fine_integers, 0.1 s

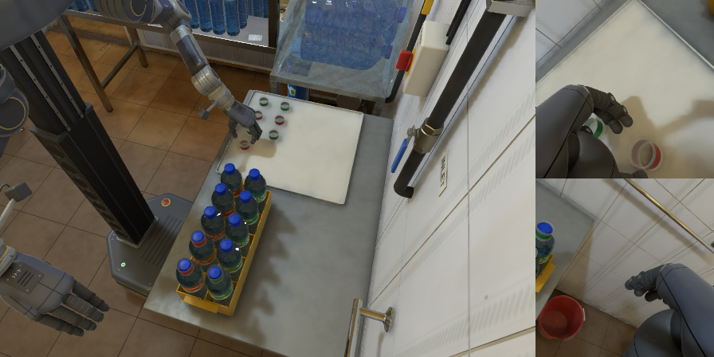R 400 -430 358, 0 0 -100, 100 0 0, 96, tips 15 -12 123, 21 106 124, 4 106 125, -13 107 122, -28 104 102. L 388 245 61, 0 0 -100, -99 -12 0, 50, tips 15 -14 124, 24 -79 125, 7 -79 126, -10 -40 66, -21 -39 59. Base. Camera 790 -457 995, -23 51 -83, 92 40 -1
39985,-43000,35799,-22194,-22193,5,9600,1494,-1202,12307,2111,10563,12424,395,10632,12533,-1255,10667,12163,-2815,10435,10223,38834,24546,6112,23508,-20840,37,4985,1485,-1426,12444,2355,-7895,12537,676,-7927,12563,-964,-3990,6590,-2138,-3902,5948,0,0,0

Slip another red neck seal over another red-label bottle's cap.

40000,-42988,35798,-22202,-22201,4,9600,1492,-1200,12307,2112,10562,12425,393,10631,12533,-1256,10666,12164,-2815,10434,10224,38731,24527,5675,23509,-20842,39,5007,1488,-1412,12444,2391,-7856,12540,681,-7922,12562,-970,-4051,6560,-2118,-3904,5935,3,-7,0
